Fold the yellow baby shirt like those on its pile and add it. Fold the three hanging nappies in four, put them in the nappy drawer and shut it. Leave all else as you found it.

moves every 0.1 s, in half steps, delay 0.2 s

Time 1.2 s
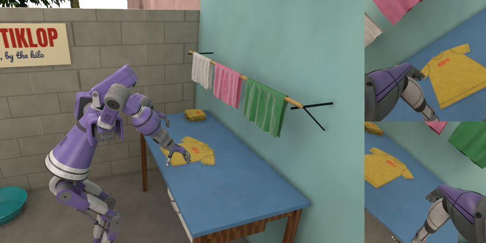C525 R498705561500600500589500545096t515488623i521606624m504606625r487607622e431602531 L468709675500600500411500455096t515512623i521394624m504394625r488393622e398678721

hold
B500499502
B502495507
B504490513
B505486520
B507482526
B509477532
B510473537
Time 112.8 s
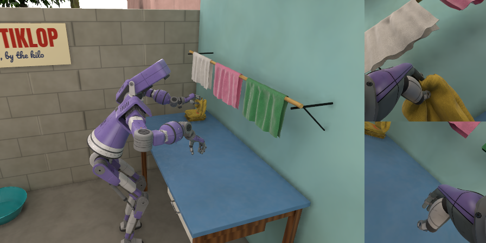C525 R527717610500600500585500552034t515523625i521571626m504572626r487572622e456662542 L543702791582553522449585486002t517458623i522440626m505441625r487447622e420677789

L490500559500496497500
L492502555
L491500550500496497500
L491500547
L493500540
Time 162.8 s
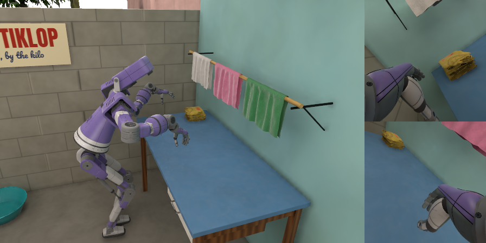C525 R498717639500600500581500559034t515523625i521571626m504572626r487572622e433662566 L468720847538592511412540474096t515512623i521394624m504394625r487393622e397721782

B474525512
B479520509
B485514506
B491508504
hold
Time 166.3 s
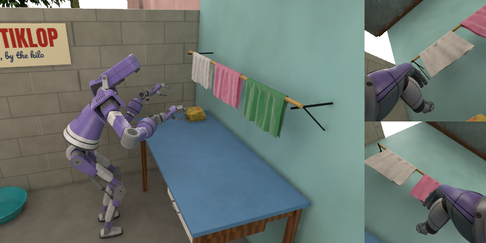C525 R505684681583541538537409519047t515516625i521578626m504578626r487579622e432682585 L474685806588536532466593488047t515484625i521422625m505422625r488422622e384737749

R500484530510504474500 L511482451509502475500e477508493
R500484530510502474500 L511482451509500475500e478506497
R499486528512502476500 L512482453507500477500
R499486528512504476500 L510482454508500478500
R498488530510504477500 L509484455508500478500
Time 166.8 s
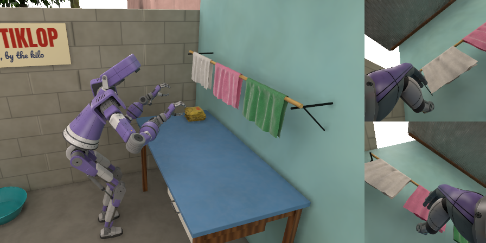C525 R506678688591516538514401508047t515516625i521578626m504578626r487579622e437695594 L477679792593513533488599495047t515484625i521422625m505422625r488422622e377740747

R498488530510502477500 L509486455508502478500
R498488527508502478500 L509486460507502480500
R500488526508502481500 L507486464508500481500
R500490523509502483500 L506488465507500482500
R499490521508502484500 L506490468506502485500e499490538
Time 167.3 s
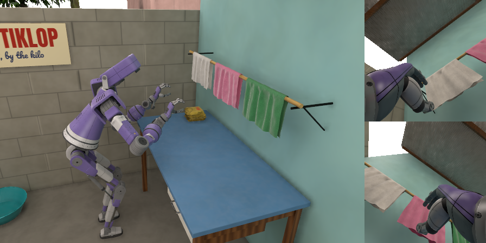C525 R505674696593493536493400499047t515516625i521578626m504578626r487579622e441706605 L479674781594492533507600502047t515484625i521422625m505422625r488422622e373740753

R499492518506502485500 L505490471506502485500e504490538
R499492516505502486500 L504490476505500486500e506490528
R500494513504502489500 L504492479503500490500e509494518
R499496511504500492500 L502494483504500492500e507496512
R499498508504500495500 L503496490
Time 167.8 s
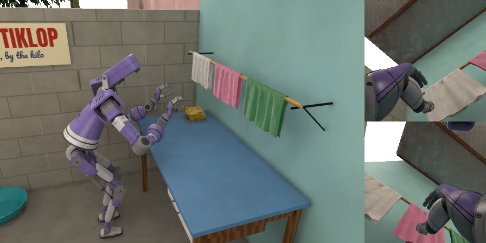C525 R505670701592477532478403493047t515516625i521578626m504578626r487579622e444711615 L480671772592477533522597507047t515484625i521422625m505422625r488422622e374738762

L501496494500500497500
R500498503
hold
R500500500
hold
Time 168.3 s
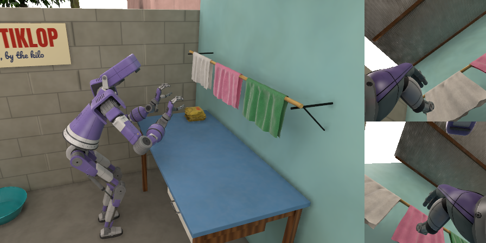C525 R505670703591474532476403491047t515516625i521578626m504578626r487579622e444712617 L481670771591474533524597508047t515484625i521422625m505422625r488422622e375738762

hold
L502500499e497490532
L502500499502500499500e495478559
Le495472569
Le499466574
Le502458574
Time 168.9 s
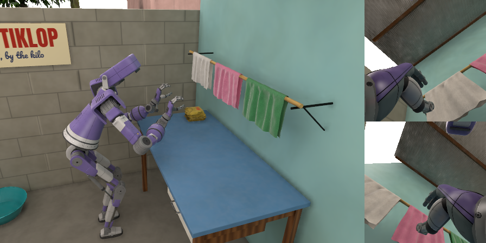C525 R505670702591474532476403491047t515516625i521578626m504578626r487579622e444712617 L481670771591473532525596509047t515484625i521422625m505422625r488422622e375735768

Le505452575
Le508448569
Le513442566
Le515440559
Le514446547
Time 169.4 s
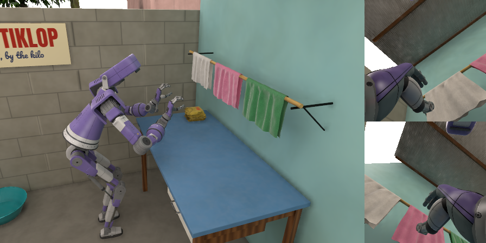C525 R505670702591475532476403491047t515516625i521578626m504578626r487579622e444712617 L481670771591473532525596509047t515484625i521422625m505422625r488422622e377721791

hold
L500500500
hold
hold
B501500500
B505504500
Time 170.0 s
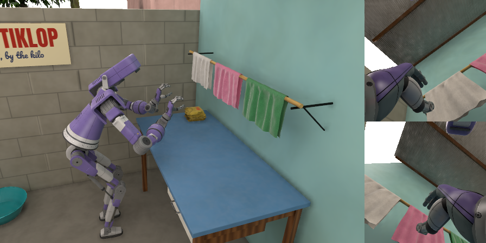C525 R505670702591475532476403491047t515516625i521578626m504578626r487579622e444712617 L481670771591474532525596509047t515484625i521422625m505422625r488422622e379714797

B512510500
B520518499
B527524499
B533529499
B536532500
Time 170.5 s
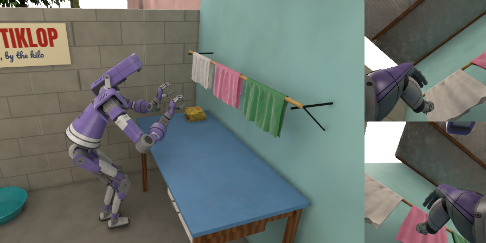C525 R510670711591475532476403491047t515516625i521578626m504578626r487579622e449712626 L486670779591474532525596509047t515484625i521422625m505422625r488422622e384714806

B538534500
B539534499
B537532499
B533529499
B528525499
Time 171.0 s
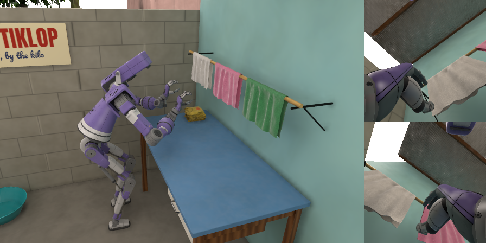C525 R523670734591475532476403492047t515516625i521578626m504578626r487579622e462712649 L499670803591474532525596509047t515484625i521422625m505422625r488422622e398714829

B521518500
B513512500
hold
hold
hold
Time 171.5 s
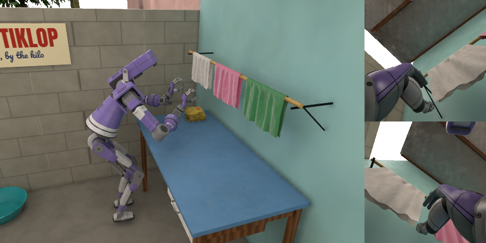C525 R530670746591475532476403492047t515516625i521578626m504578626r487579622e469712661 L506670815591474532525596509047t515484625i521422625m505422625r488422622e405714841

hold
hold
hold
hold
hold
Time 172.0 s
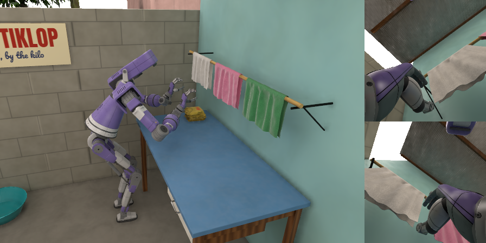C525 R530670745591475532476403491047t515516625i521578626m504578626r487579622e468712660 L506670814591474532525596509047t515484625i521422625m505422625r488422622e404714840

hold
R504500502500500497500t500503500i500498500m500499500r500497500 L504500502500500497500t500499500r500503500
R507500502502500496500t501510499i500495499m500497499 L508500504502500496500t501492499i500504500m500502500
R514500505504500492500t500504500i500498500m500498500 L515500506502500493500t500498500i500502500r500502500
R520498507504500489500t500499500 L520500507504500489500t500494499i500504500
R525498509505500486500 L526500508505500486500t500502500i500500501m499501500
R526498508505500486500 L530500510505500486500i500499500
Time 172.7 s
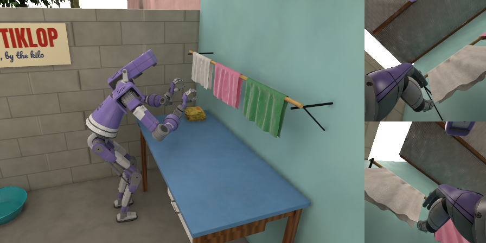C525 R531670746590471531473404490038t516522624i521574625m504576625r487576622e469712662 L507670815590470532528595510040t515480624i521425625m505424625r488424622e406714840

R526500508506500485500 L530500510506500485500i500499500
R526498508505500484500 L527500509506500485500
R525500509503500485500 L526500510505500486500
R522498508503500488500 L523500510504500489500
R515498506504500492500 L518500507502500493500
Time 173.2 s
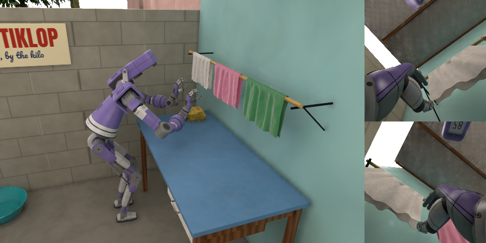C525 R538669748585457529459410486042t515519624i521575626m504576626r487576622e474711670 L515669817585457530541590514041t515481624i521425626m504425625r488424622e415713836

R508498504502500496500 L511498504501500494500
L504500502
hold
R500500500
hold
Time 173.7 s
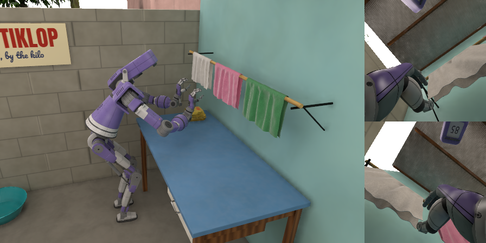C525 R541668749582450528453413484042t515519624i521575626m504576626r487576622e476710675 L519669818582450529547587516041t515481624i521425626m504425625r488424622e421712833

R503500500 L502500499
R506498501 L506498501
R511496504502500499500 L511496504
R518494507 L518494507
R523494507 L523494507
R526490508 L525492509
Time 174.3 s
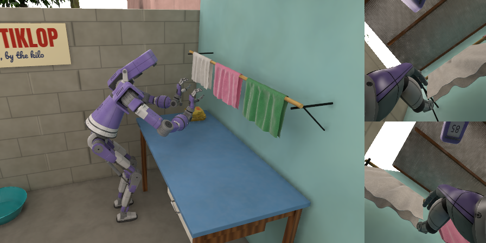C525 R543668750582450528453413483042t515519624i521575626m504576626r487576622e476710676 L520669819582450529547587516041t515481624i521425626m504425625r488424622e422711833

R526488510 L525490509
R522488508 L520488507
R516486505 L516486505
R510484503500500500500 L510486503
R504482502 L504482502
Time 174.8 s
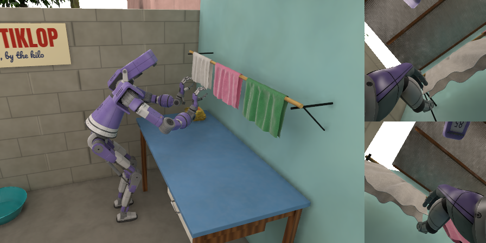C525 R549665752582450528453414483042t515519624i521575626m504576626r487576622e479707681 L526666821582450528547587516041t515481624i521425626m504425625r488424622e427709831

R501478502 L501478502
R502474499 L501476502
R502474499 L502476499
R503478500 L500478500
R501484502 L501484502
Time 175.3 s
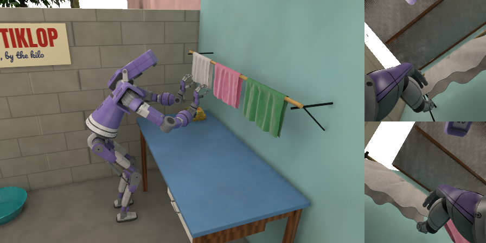C525 R551659752582450528453414483042t515519624i521575626m504576626r487576622e481705681 L528660821582450529547587516041t515481624i521425626m504425625r488424622e429707832

R500488500 L501488502
hold
R500498500
hold
Rt500502500i500498500m500498500r500497500 Li500501499r500503500
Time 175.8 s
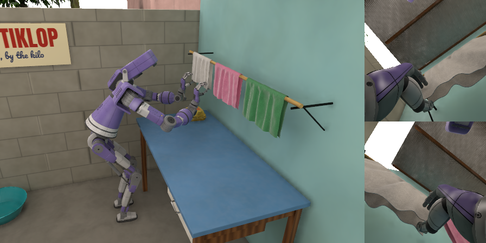C525 R551656752582450528453414483042t515519624i521575626m504576626r487576622e481704681 L528657821582450529547587516041t515481624i521425626m504425625r488424622e429706832

Rt501511498i500493499m500496499 Lt500492499i500505499m500502500
Rt500503500i500498500m500498500 Lt500498500i500502500r500502500
Rt500510498i500494499m500496499 Lt500495500i500502500
Rt499496501i500502500m500499500 Lt501486497i500508499m501505499
Ri500502500m500501500 Lt500499500i500501500m501500500
Rt500498501i500500501m500500501r500495500 Lt500494499i500504500m500503500r500506500
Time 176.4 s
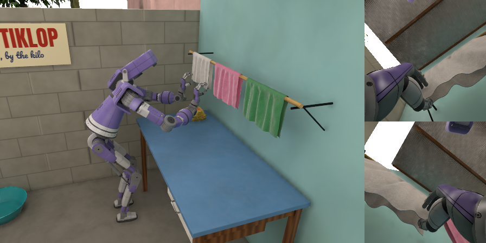C525 R551656752582450528453414483028t515527623i521570625m504571625r487573622e481704681 L528657821582450529547587516029t515473623i521430625m504428625r488427622e429706832

Rt501506499i500495500m500498500r500493500 L500498500t499505502i500498501m500499501r500504500
R500498500t500503500i500496500m500495500r500496500 Lt501492498i500506499m500503500r500505500
Rt500506499i500497499m500497499 Lt502480493i500513496m500507498r500504500
Rt501513497i500493498m500496499r500497500 Lt502475491i499515496m500509498r500504500
Rt500501500i500498500m500499500r500498500 Lt499511503i500494502m500500501r500499500
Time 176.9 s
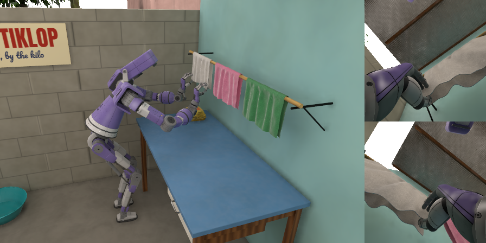C525 R551655752582450528453414483026t515527624i521568625m504569625r487567622e481704681 L528657821582450529547587516019t516467622i521435624m504430625r488432622e429706832

Rt499494502i500502501 Lt499511505i500495503m500498502r500501500
Rt499492502r500503500 Lt499515505i501494502r500502500
Lt499508501i500497500m500499500r500498500
Lt500506501i500497500
hold
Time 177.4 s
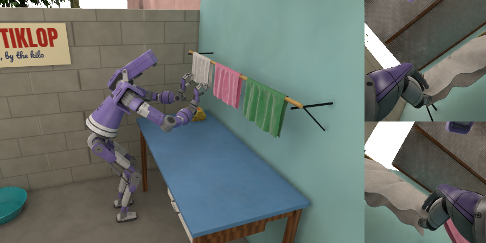C525 R551655752582450528453414483025t515527624i521567625m504567625r487567622e481704681 L528657821582450529547587516020t515469624i521435625m504433625r488436622e429706832

hold
hold
hold
hold
hold
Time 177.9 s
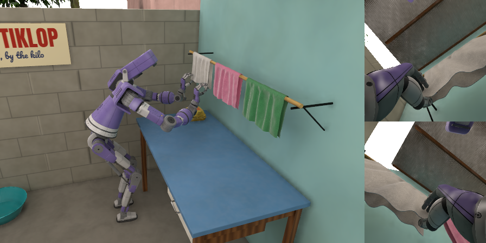C525 R551655752582450528453414483025t515527624i521567625m504567625r487568622e481704681 L528657821582450529547587516026t515474625i521433625m504433625r488432622e429706832

hold
Rt500505500i500495500m500495500r500495500 Lt500495500i500505500m500504500r500505500
hold
Ri500499500m500499500r500494500 Lm500504500
Rt501512497i500495498m500498499r500494500 Lt501489497i500505498m500502499r500505500
Rt500503500i500496500m500496500r500497500 Lt500498500i500501500m500501500r500502500
Rt501506498i500495499m500497499r500497499 Lt500498499i500501500r500504500
Rt500496501i500502501m500500501r500501500 Lt501490496i500506498m500503499r500503500
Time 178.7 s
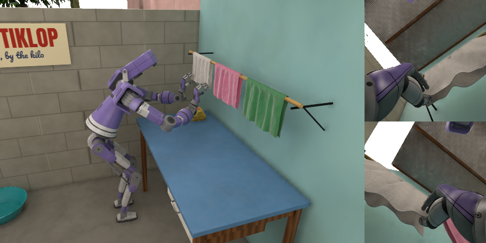C525 R551655752582450528453414483010t515537623i521561624m504563625r487560622e481704681 L528657821582450529547587516010t516464623i521440624m504437624r488439622e429706832

Rt500502500i500499500m500499500r500498500 Lt499501500i500501500m500503500r500500499
Rt501509497i500495498m500497499r500497500 Lt500495499i500502500m500501500r500501500
Rt501516494i499490497m500495498 Lt501487496i500507498m500503499r500501500
Rt499496502i500502501m500500501r501500500 Lt503474488i499515494m500507497r500503500
Rt500498501i500501500m500501500r500499500 Li499514494m500507497r500503500
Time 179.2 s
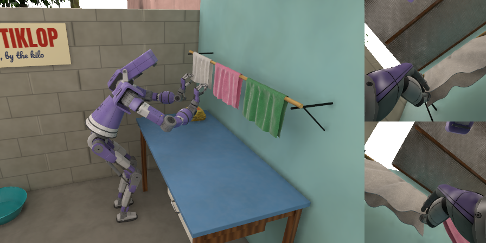C525 R551655752582450528453414483004t516540623i521557624m504559625r487558622e481704681 L528657821582450529547587516006t516462623i521442624m504440625r488441621e429706832

Rt501510496i500493498m500497499r500498500 Lt503480490m500506498
Rt503524489i499486495m501492497r500497500 Lt503482491r500502500
Rt499494502i500503501m500501501r500502500 Lt503483492i499514495
Rt501497501i501500500m500502501r500499500 Lt502485493i499513495r500502500
Rt502506498i500494498m500498500 Lt502487495i500512496m500504499
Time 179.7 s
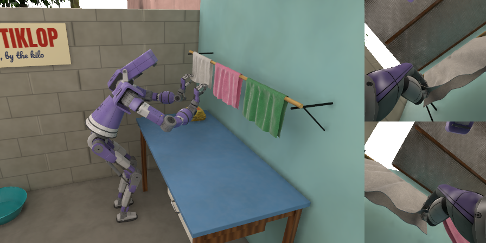C525 R551655752582450528453414483000t515545621i521556624m504556624r487555622e481704681 L528657821582450529547587516000t515454621i521444624m504444623r488445622e429706832

Rt502515494i499491497m500496498 Lt502490496i500510497m500503499
Rt503522490i499487495m500494497 Lt503482492i499515494m501505498r500501500
Rt503524488i499485494m500494497r500499500 Lt503478489i499517493m501507497r500501500
hold
Rt503523488m501493497r500499500 Lt504478488i499518492r500501500
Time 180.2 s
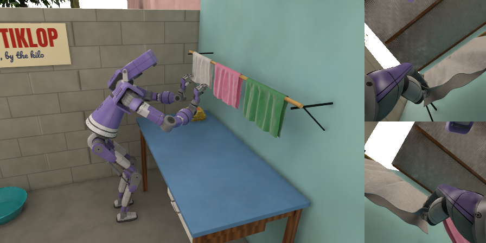C525 R551655752582450528453414483000t516545622i521555624m504555624r487554622e481704681 L528657821582450529547587516000t515454621i520444625m504444624r488447622e429706832

Ri499484493r500499500
Lm500507497
Rr500499500
hold
Rm500493497 Lm501507497
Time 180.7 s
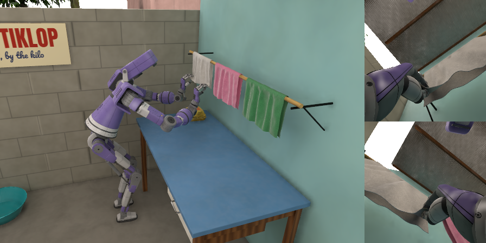C525 R551655752582450528453414483000t515546622i519556624m504555624r487552622e481704681 L528657821582450529547587516000t515453621i521444625m504444624r488448622e429706832

hold
Rt504523488
R497498500 L497498500
R493496498500500503500 L493496498500500503500
R488492494498500504500 L486492495498500504500
R481486492498500507500 L477486493498500507500
R474482490496500508500 L471482492496500508500
R469480489496500511500 L467478490496500511500
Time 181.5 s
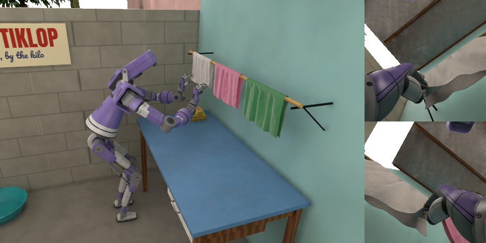C525 R549654752583452529455412484000t515546622i519556625m504555624r487552622e481704679 L526655821583452529545588516000t515453621i521444625m504445624r488448622e427706833

R466476486497500512500 L466476488496500511500
R466476486497500512500i501483493 L461472489496500511500
R466474486494500512500 L463474488495500514500
R470476488494500512500m501492497 L467474490495502514500
R473476488495500514500t502523488r500499500 L471474492495500514500
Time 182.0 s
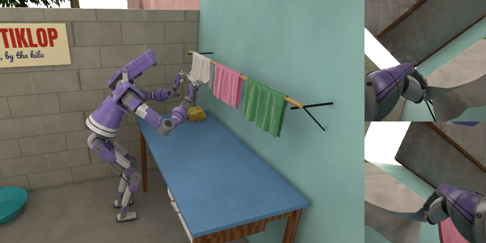C525 R541649748588463530465407487000t516546622i522555625m504555624r487552622e478706671 L517649818587463531535593512000t515453621i521444625m504444624r488448622e419708838

R475476491494500515500 L474474492495500514500
R477474493495500516500 L475474491494500515500
R478472492495500519500e504482482 L475470491493500518500
R477470490493500520500t502524487 L475468491493500520500t504479489
R475468491492500522500 L477466493492500522500e500466523
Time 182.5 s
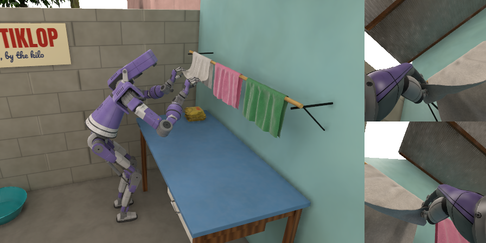C525 R533642746592480532481402493000t517546622i524555625m505554624r488551622e476704664 L509642816592479532520598506000t515453621i521444625m504444624r488448622e413707842

R477470493493500523500 L478470492493500523500
R480470493493500523500 L480470493493500523500
R480470493492500522500 L481470492493500523500
R482472493492500522500 L482472493492500522500
R485476494493500520500 L485474494492500519500
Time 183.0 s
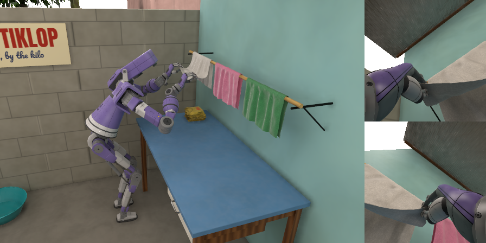C525 R527634744594501533501400500000t517547622i524555625m505554624r488551622e479695661 L503635814594501533499600500000t515452621i521444625m504444624r488448622e414698847

R486480495495500516500 L486478495493500518500
R490486497495500514500 L489484496495500514500
R493490498496500508500 L493490498497500510500
R496494498498500504500 L496494498
R497498500500500503500 L499498498
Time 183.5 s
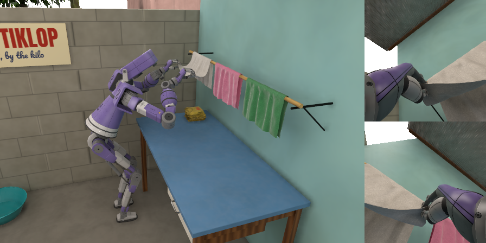C525 R524630743593516532515401505000t517547622i524555625m505554624r488551622e483688661 L500630812593516533485599495000t515452621i521444625m504444624r488448622e418690849

R500498500 L500500500498500501500
hold
L500498500500500500500
hold
B498500500
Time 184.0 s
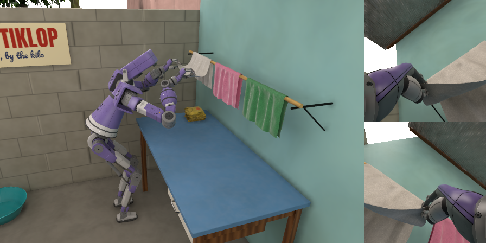C525 R524630742593517532516401505000t517547622i524555625m505554624r488551622e483687662 L499630812593517532484598494000t515452621i521444625m504444624r488448622e418689849

B491500500
B480500500
B467500500
R490496497 B457500500
B448501501
B442501501
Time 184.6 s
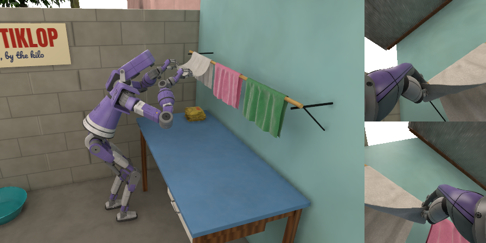C525 R515630739593517532516401506000t517547622i524555625m505554624r488551622e471687658 L491630809593517532483598494000t515452621i521444625m504444624r488448622e406689845

B438500501
B434500500
B435500500
B436501500
B438501501
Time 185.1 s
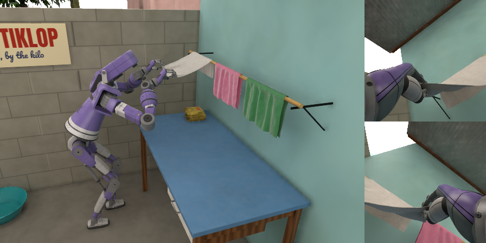C525 R483630729593517533516401505000t517547622i524555625m505554624r488551622e439687647 L458630798593517533484599494000t515452621i521444625m504444624r488448622e374689834

B444500501
B451500501
B459500500
L504502502 B470500500
B480500500
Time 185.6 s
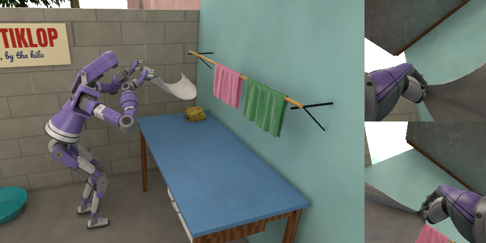C525 R456630720593517533516401505000t517547622i524555625m505554624r488551622e416687639 L431629790593517533484599494000t515452621i521444625m504444624r488448622e350689826

hold
hold
hold
hold
hold
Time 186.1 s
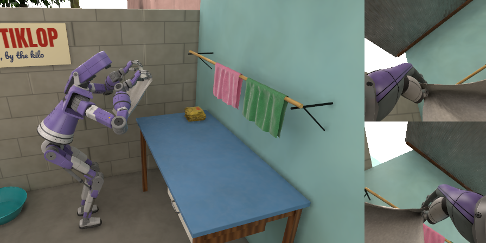C525 R447630717593517533516401505000t517547622i524555625m505554624r488551622e407687636 L423630787593517533484599494000t515452621i521444625m504444624r488448622e342689823

hold
hold
hold
hold
hold
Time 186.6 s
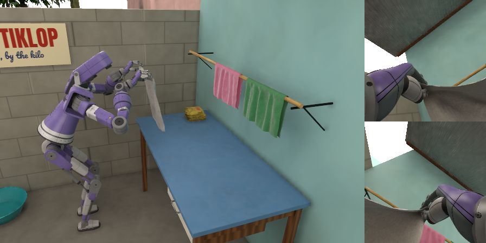C525 R448630717593517533516401506000t517547622i524555625m505554624r488551622e407687636 L423630787593517533484598494000t515452621i521444625m504444624r488448622e342689823

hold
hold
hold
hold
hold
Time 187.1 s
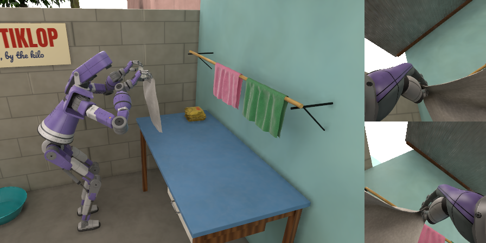C525 R448630717593517533516401506000t517547622i524555625m505554624r488551622e407687636 L423630787593517533484598494000t515452621i521444625m504444624r488448622e342689823

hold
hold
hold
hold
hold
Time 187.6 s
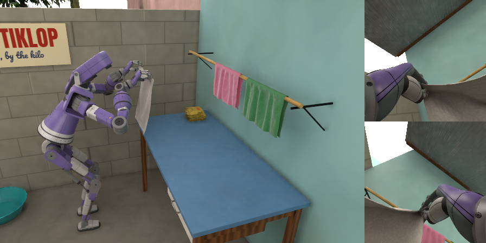C525 R448630717593517533516401506000t517547622i524555625m505554624r488551622e407687636 L423630787593517533484598494000t515452621i521444625m504444624r488448622e342689823

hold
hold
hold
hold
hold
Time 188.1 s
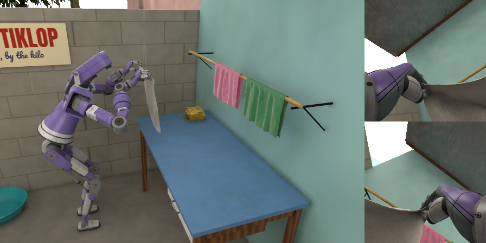C525 R448630717593517533516401506000t517547622i524555625m505554624r488551622e407687636 L423630787593517533484598494000t515452621i521444625m504444624r488448622e342689823

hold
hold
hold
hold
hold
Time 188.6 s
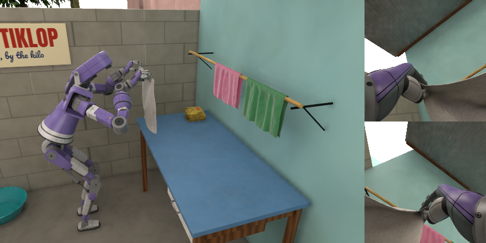C525 R448630717593517533516401506000t517547622i524555625m505554624r488551622e407687636 L423630787593517533484598494000t515452621i521444625m504444624r488448622e342689823

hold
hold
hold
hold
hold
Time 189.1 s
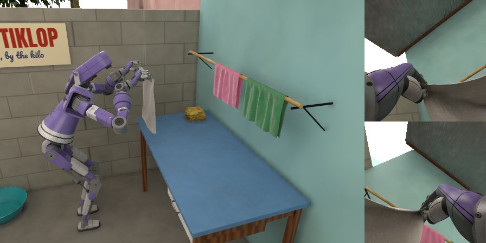C525 R448630717593517533516401506000t517547622i524555625m505554624r488551622e407687636 L423630787593517533484598494000t515452621i521444625m504444624r488448622e342689823

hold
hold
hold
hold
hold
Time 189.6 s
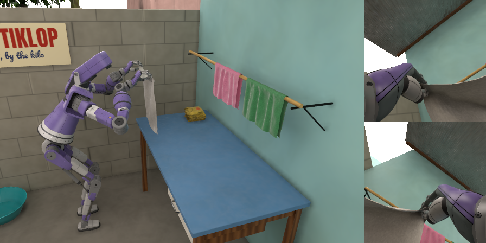C525 R448630717593517533516401506000t517547622i524555625m505554624r488551622e407687636 L423630787593517533484598494000t515452621i521444625m504444624r488448622e342689823

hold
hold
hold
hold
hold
